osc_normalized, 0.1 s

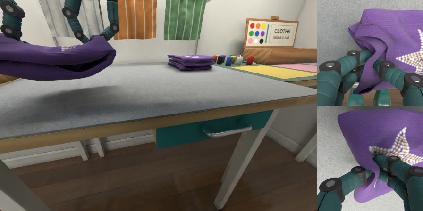R 493 35 894, -4 20 -98, -16 96 20, 0, tips 0 -2 145, 12 12 145, -12 13 146. L 469 179 895, 5 -21 -98, 17 -96 21, 0, tips 0 10 145, 12 -4 146, -12 -4 147. Base. Head -15 28. Camera 178 -24 890, 85 -23 -47, -26 -97 0

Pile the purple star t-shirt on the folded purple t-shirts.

[0.000, 0.000, 0.000, 0.000, 0.000, 0.000, 1.00, 0.000, 0.000, 0.000, 0.000, 0.000, 0.000, 0.000, 0.000, 0.000, 0.000, 0.000, 0.000, 0.000, 0.000, 0.000, 1.00, 0.000, 0.000, 0.000, 0.000, 0.000, 0.000, 0.000, 0.000, 0.000, 0.000, -0.082, 0.001, 0.000, 0.000]
